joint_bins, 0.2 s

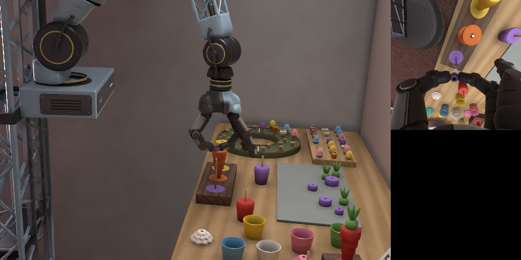R joints -1 27 -14 134 19 20 -41, 507 -87 151, 0 0 -100, 98 22 0, 12, tips 0 -22 158, 30 95 176, 0 13 160, -30 97 176. Torso joints 582. Base. Camera 416 -1494 636, 2 96 -29, 100 -1 3

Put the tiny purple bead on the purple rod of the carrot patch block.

128 130 129 128 129 126 129 0 128 128 128 128 128 128 128 128 128 128 128 128 128 128 128 128
